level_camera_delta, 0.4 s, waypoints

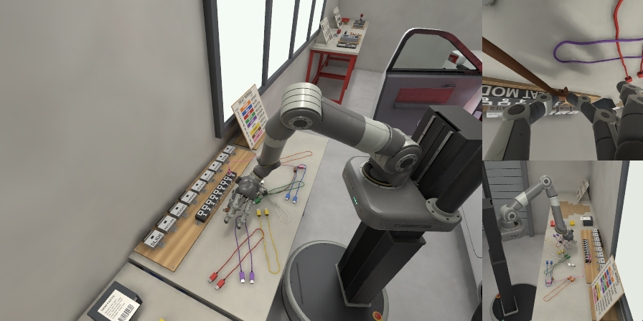R -50 869 690, -58 78 -24, 12 -21 -97, 13, tips 0 -19 176, 30 104 171, 0 17 179, -30 97 175. Base. Camera 951, 0 65 76, 100 1 0

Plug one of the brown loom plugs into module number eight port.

R506477521478548490487t500515494i500491505m500477490r500498501 B500500500
